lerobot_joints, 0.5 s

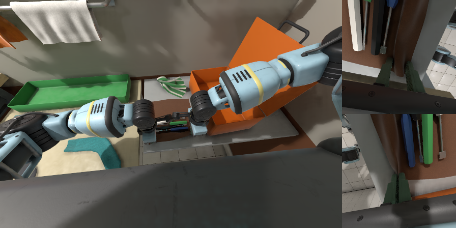R joints 125 29 -126 120 80 -60 -1, 390 -132 811, 2 -2 -100, 100 5 2, 3. L joints 90 25 -88 113 65 -91 -1, 385 59 794, 0 0 -100, -100 -2 0, 27. Torso joints 415. Base. Head -6 57. Camera 178 -7 1308, 54 -5 -84, -10 -99 0
{"right_j1.pos": 125.4, "right_j2.pos": 28.8, "right_j3.pos": -125.7, "right_j4.pos": 120.3, "right_j5.pos": 80.2, "right_j6.pos": -60.0, "right_j7.pos": -0.9, "right_grip.pos": 2, "left_j1.pos": 89.6, "left_j2.pos": 24.9, "left_j3.pos": -88.0, "left_j4.pos": 113.0, "left_j5.pos": 64.7, "left_j6.pos": -90.6, "left_j7.pos": -1.2, "left_grip.pos": 25, "t1.pos": 415.3, "forward.pos": 0.0, "left.pos": 0.0, "turn_left.pos": 0.0, "pan.pos": -5.8, "tilt.pos": 57.2}

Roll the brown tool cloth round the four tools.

{"right_j1.pos": 125.4, "right_j2.pos": 28.7, "right_j3.pos": -125.7, "right_j4.pos": 120.2, "right_j5.pos": 80.3, "right_j6.pos": -60.0, "right_j7.pos": -1.0, "right_grip.pos": 0, "left_j1.pos": 89.7, "left_j2.pos": 24.8, "left_j3.pos": -88.1, "left_j4.pos": 111.8, "left_j5.pos": 64.6, "left_j6.pos": -90.3, "left_j7.pos": -2.1, "left_grip.pos": 14, "t1.pos": 415.2, "forward.pos": 0.0, "left.pos": -0.1, "turn_left.pos": 0.0, "pan.pos": -5.8, "tilt.pos": 57.2}
